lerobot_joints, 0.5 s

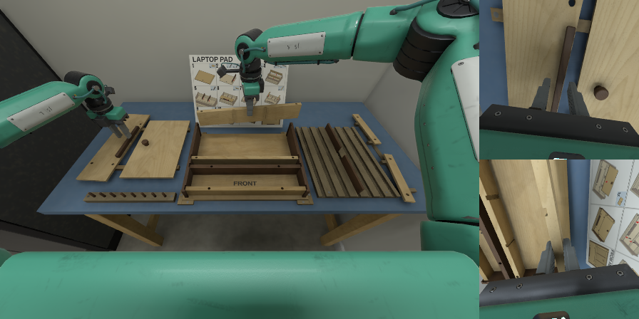R joints 113 13 -116 78 -64 78 -38, 654 -37 140, -1 -3 -100, 100 9 -1, 15. L joints 85 64 -86 86 -92 89 19, 620 480 49, 0 0 -100, -7 -100 0, 29. Torso joints 586. Base. Head 0 52. Camera 132 2 505, 62 0 -79, 0 -100 0
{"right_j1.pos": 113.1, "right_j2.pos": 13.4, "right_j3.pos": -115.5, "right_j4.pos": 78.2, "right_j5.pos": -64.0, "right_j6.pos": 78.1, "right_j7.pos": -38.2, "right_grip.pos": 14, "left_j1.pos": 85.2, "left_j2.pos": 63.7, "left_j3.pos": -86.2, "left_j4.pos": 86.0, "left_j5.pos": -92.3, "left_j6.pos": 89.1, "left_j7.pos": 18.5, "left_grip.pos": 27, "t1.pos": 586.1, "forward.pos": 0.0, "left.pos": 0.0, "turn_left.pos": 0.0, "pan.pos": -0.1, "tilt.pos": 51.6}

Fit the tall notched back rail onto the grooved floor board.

{"right_j1.pos": 112.0, "right_j2.pos": 10.0, "right_j3.pos": -116.2, "right_j4.pos": 74.9, "right_j5.pos": -63.5, "right_j6.pos": 77.5, "right_j7.pos": -33.5, "right_grip.pos": 0, "left_j1.pos": 85.3, "left_j2.pos": 63.7, "left_j3.pos": -86.2, "left_j4.pos": 86.1, "left_j5.pos": -92.3, "left_j6.pos": 89.2, "left_j7.pos": 18.6, "left_grip.pos": 27, "t1.pos": 585.2, "forward.pos": 0.0, "left.pos": 0.0, "turn_left.pos": 0.0, "pan.pos": -0.1, "tilt.pos": 51.6}
